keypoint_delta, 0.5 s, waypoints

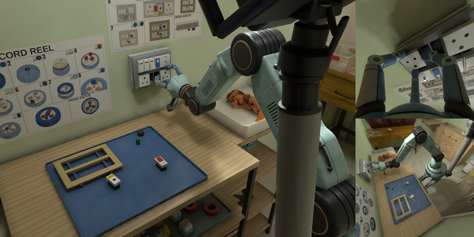R -48 484 1107, -54 -2 84, -40 -87 -28, 42, tips 0 -31 146, 20 13 144, -27 17 146. Base. Camera 663, 1 53 85, 100 -1 0

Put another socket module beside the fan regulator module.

R504498495502507501496498498t500498500i503501500m498502500
